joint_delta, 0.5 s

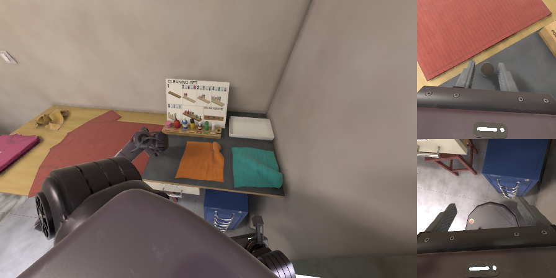R joints -43 1 -20 131 -36 -65 6, 242 27 46, 20 52 -83, 73 -65 -22, 110. L joints -33 35 33 112 -50 -81 -54, 294 581 59, 3 63 -77, 100 -6 -1, 40. Torso joints 841. Base. Head 38 48. Camera 113 52 670, 52 41 -75, 62 -79 0

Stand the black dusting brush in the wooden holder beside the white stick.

R500500499500501500500500 L495505497498505506504475 B500500500
